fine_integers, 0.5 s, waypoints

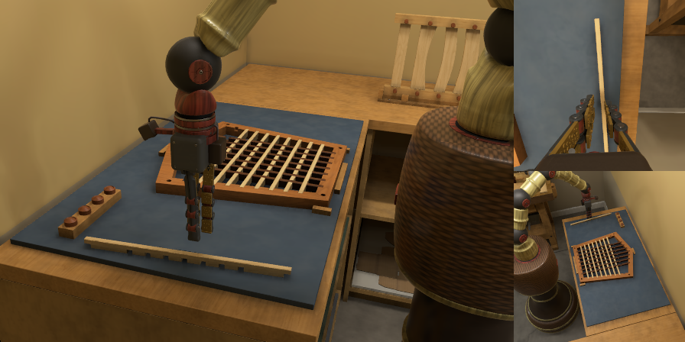R 509 398 85, 0 -1 -100, -12 99 -1, 19. Base. Camera 181 1062 537, 29 -86 -42, -94 -34 4
50890,39849,8469,1914,-31300,212,1917,0,0,0

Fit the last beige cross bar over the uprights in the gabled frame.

51065,40582,8503,2465,-31344,97,1919,-10,6,3
